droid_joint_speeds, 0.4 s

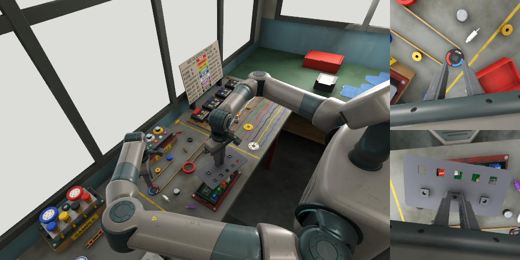R joints 86 24 -85 119 -92 95 -72, 485 -43 117, 0 0 -100, 23 97 0, 18. L joints 94 30 -102 79 -85 80 -86, 707 192 83, 0 0 -100, -70 71 0, 32. Torso joints 715. Camera 166 483 907, 47 -56 -69, -81 -59 -7

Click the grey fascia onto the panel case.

[-0.08, -0.16, -0.08, -0.12, -0.12, -0.05, -0.32, 1.00, 0.00, 0.00, 0.00, 0.00, 0.00, 0.00, 0.00, 0.75, 0.000]
